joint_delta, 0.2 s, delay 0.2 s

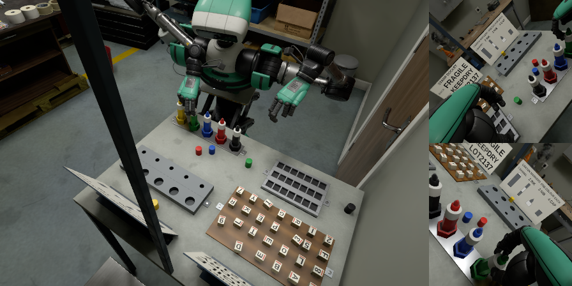R joints 166 26 -116 130 97 -59 90, 408 7 966, 0 1 -100, 99 15 0, 20, tips 15 30 124, 23 65 125, 5 64 124, -10 42 56, -22 41 51. L joints 150 97 -89 123 108 -93 8, 386 340 1063, 0 0 -100, -91 42 0, 47, tips 15 -16 125, 24 -78 126, 7 -77 125, -10 -40 66, -21 -39 60. Torso joints 138. Base. Camera 1084 399 1639, -61 -26 -75, -43 90 3

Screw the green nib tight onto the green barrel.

R375351605344588144936485t502525490i499487495m500490496r500500500l501500500 L500501500501500500500499t500499500i500500500m500500500r500500499l500500500 B500500500
